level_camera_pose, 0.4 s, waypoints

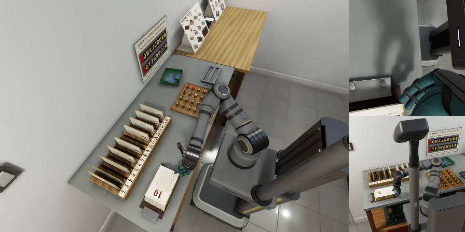R -7 827 255, -69 70 -20, 69 72 12, 22, tips 13 22 105, 18 57 106, 3 56 106. Base. Camera 887, -3 81 59, 100 4 0
R498707314431570480569572512022t500500500i500500500m500500500 B500500500

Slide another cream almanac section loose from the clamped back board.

R496707313429569487567572519021
